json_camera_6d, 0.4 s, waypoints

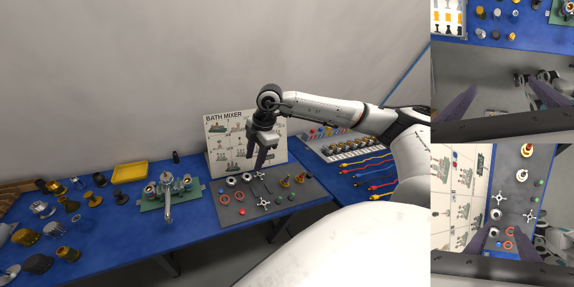R 149 71 561, 0 76 65, 28 62 -73, 57. L -436 233 134, 0 76 64, 87 -32 38, 128. Base. Head -30 40. Camera 576, 0 -77 -64
{"right": {"position": [0.149, 0.071, 0.561], "rotation": [0.960, -0.181, 0.213, 0.279, 0.621, -0.732], "gripper": 0.057}, "left": {"position": [-0.436, 0.233, 0.134], "rotation": [-0.500, -0.558, 0.663, 0.866, -0.323, 0.381], "gripper": 0.128}, "base": [0.000, 0.000, 0.000], "head": [-0.521, 0.699]}

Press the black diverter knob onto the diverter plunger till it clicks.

{"right": {"position": [0.275, 0.074, 0.587], "rotation": [0.746, -0.430, 0.509, 0.666, 0.484, -0.568], "gripper": 0.057}, "left": {"position": [-0.436, 0.233, 0.134], "rotation": [-0.500, -0.558, 0.663, 0.866, -0.322, 0.382], "gripper": 0.128}, "base": [0.000, 0.000, 0.000], "head": [-0.519, 0.699]}
